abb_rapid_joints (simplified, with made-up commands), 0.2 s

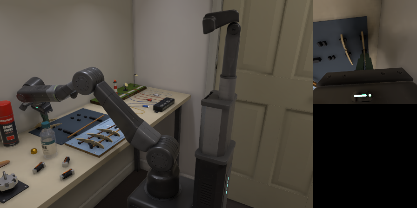R joints -10 56 42 -17 76 106, 780 5 37, 17 -26 -95, 98 -2 18, 3. Torso joints 327. Base. Camera -333 798 617, 44 -82 -37, -88 -48 1
MoveAbsJ [-10.5,55.7,41.9,-17.1,75.7,106.2], v10, fine, tool0;
g_MoveTo 3.4;
Set_torso [326.5];
Set_base [0.0,0.0,0.0];

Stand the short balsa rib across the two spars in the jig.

MoveAbsJ [-10.0,51.1,46.3,-16.5,74.9,100.6], v200, fine, tool0;
g_MoveTo 1.2;
Set_base [-0.1,0.0,0.0];
